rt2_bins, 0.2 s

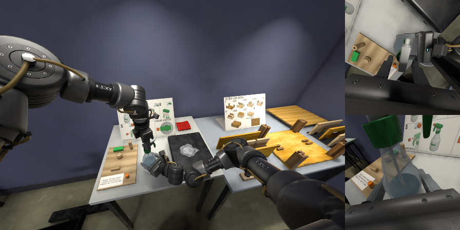R 554 28 899, 73 60 -32, 64 -77 0, 75. L 549 22 1039, -1 0 -100, -93 -37 1, 46. Base. Camera 136 -20 1505, 79 -18 -58, -23 -97 0

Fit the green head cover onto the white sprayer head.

0 128 128 128 128 128 128 95 128 128 129 128 128 128 149 128 128 128
